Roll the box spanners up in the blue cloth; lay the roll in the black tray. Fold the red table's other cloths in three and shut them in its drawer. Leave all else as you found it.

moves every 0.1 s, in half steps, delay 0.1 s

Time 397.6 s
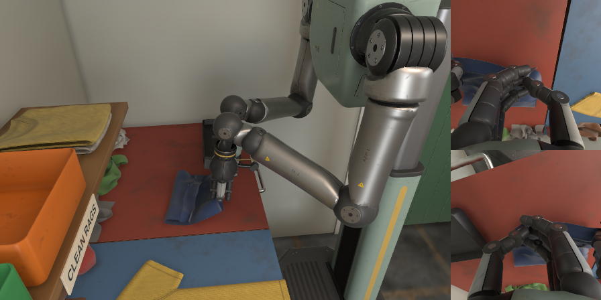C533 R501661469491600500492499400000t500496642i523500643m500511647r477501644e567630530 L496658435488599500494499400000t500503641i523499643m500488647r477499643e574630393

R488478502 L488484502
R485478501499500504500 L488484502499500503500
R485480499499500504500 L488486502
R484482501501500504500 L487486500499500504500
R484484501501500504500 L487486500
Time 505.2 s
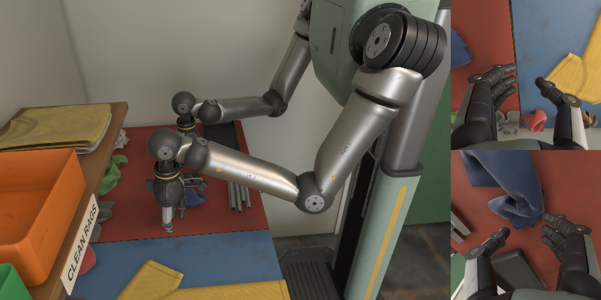C533 R469664480500600499403500524055t500463645i523536647m500536647r477536647e544625522 L464654406495600500499500400032t500525644i523476646m500476646r477476646e551624398

R501506489500492500500i500501500m500501500r500501500
R501508489501490502500
R502510493i500501500m500501500
R503512497500498500500
R504514499t500499500
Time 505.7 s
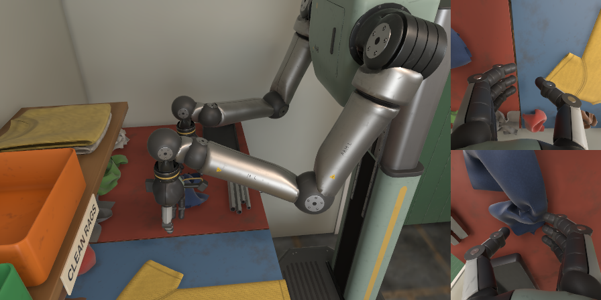C533 R469666478500600500402500519056t500462645i523537647m500536647r477536647e544625520 L464654406495600500499500400032t500525644i523476646m500476646r477476646e551624398

R502514499
R502512499
R502510499
R503510501
R503508501
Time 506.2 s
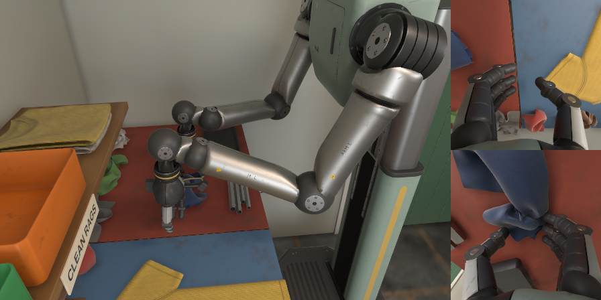C533 R469670477500600500402500519057t500462645i523537647m500537647r477536647e545626519 L464654406495600500499500400032t500525644i523476646m500476646r477476646e551624398

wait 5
R503500501t500501500i500499500m500499500r500499500
Rt500503500
Rt500510498i500495499m500495499r500495499
R500500500t500516497i500492499m500492499r500491499
Rt500515497i500491499m500491499r500491499
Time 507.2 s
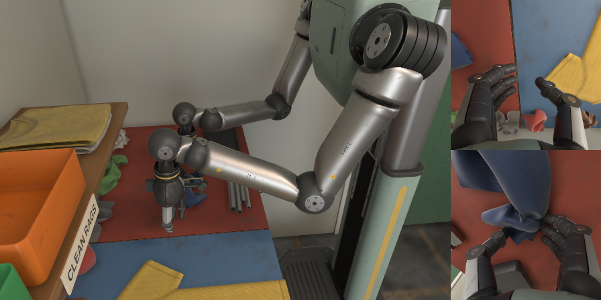C533 R469671478500600500402500519050t500466645i523534646m500534646r477534646e546626518 L464654406495600500499500400032t500525644i523476646m500476646r477476646e551624398

Rt500509498
Rt500503500i500495500m500495500r500496500
Rt500500501r500497500
R503500501t500498501
Rt500498501
hold
